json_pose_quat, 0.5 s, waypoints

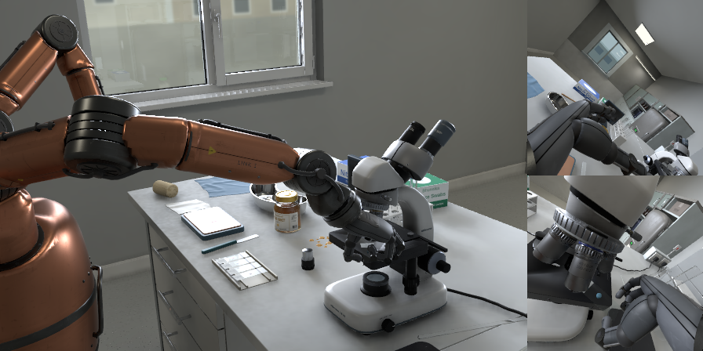R 588 -519 145, 10 18 -98, 86 -52 0, 22, tips 14 15 91, 13 64 92, 5 37 62, -8 34 56. L 468 101 262, 33 -94 11, -94 -32 9, 81, tips 13 10 103, 18 -89 104, 3 -89 105, -11 -90 102. Camera 61 -1190 573, 42 86 -30, 89 -46 -5
{"right": {"position": [0.588, -0.519, 0.145], "rotation": [0.051, -0.866, -0.490, -0.089], "gripper": 0.022, "thumb": [0.014, 0.015, 0.091], "index": [0.013, 0.064, 0.092], "middle": [0.005, 0.037, 0.062], "ring": [-0.008, 0.034, 0.056]}, "left": {"position": [0.468, 0.101, 0.262], "rotation": [0.460, 0.560, -0.361, 0.587], "gripper": 0.081, "thumb": [0.013, 0.010, 0.103], "index": [0.018, -0.089, 0.104], "middle": [0.003, -0.089, 0.105], "ring": [-0.011, -0.090, 0.102]}}

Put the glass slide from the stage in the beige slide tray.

{"right": {"position": [0.588, -0.519, 0.144], "gripper": 0.012, "thumb": [0.014, 0.020, 0.091], "index": [0.015, 0.054, 0.092]}, "left": {"position": [0.469, 0.101, 0.262]}}
